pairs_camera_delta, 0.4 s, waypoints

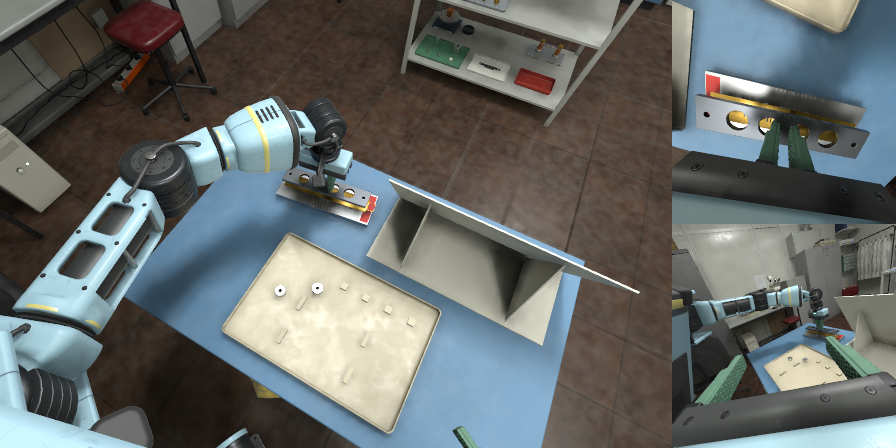R 103 285 409, -52 -72 46, 85 -44 29, 110. L -23 -97 865, 0 47 88, -93 -32 17, 13. Base. Camera 783, 1 -47 -88

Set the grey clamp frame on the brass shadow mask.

R: position x=+0 y=+0 z=+0 | L: position x=+0 y=+5 z=+9 rotation rx=+0.2 ry=+0.0 rz=+0.0 grip=-12
